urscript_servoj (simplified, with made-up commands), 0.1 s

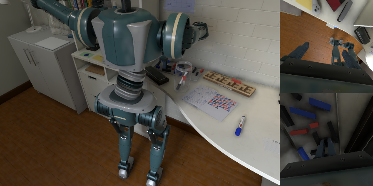R joints 76 11 -110 69 84 -64 160, 493 -45 25, 1 0 -100, -99 15 -1, 10. L joints -1 112 14 128 -65 87 -140, 313 337 355, 0 0 -100, 0 -100 0, 110. Torso joints 417. Base. Camera -684 -364 756, 71 33 -63, 38 -92 -5
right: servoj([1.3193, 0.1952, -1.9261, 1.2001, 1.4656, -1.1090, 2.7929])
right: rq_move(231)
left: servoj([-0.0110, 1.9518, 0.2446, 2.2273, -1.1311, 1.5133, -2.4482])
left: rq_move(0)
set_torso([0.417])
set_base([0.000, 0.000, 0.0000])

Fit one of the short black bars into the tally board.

right: servoj([1.3249, 0.1989, -1.9232, 1.2084, 1.4675, -1.1144, 2.7952])
right: rq_move(255)
set_base([0.000, 0.000, 0.0002])
